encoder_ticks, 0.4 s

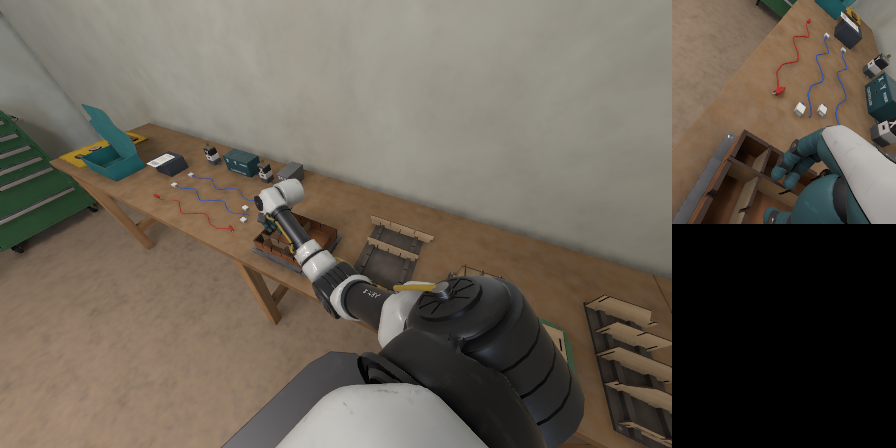R joints 35 6 72 16 -75 -18, 610 -263 93, -5 -1 -100, 96 27 -5, 25, tips 15 27 125, 24 67 126, 6 67 125, -10 40 66, -21 39 59. Torso joints 450. Base. Head -42 46. Camera 50 -69 703, 52 -45 -73, -66 -75 -1
2451,2121,2872,2225,1189,1848,25,15,27,125,24,67,126,6,67,125,-10,40,66,-21,39,59,450,0,0,2048,1575,2575

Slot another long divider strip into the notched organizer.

2451,2132,2867,2241,1194,1844,26,15,27,125,24,68,126,6,66,125,-10,40,66,-21,40,59,450,26,73,1946,1576,2575
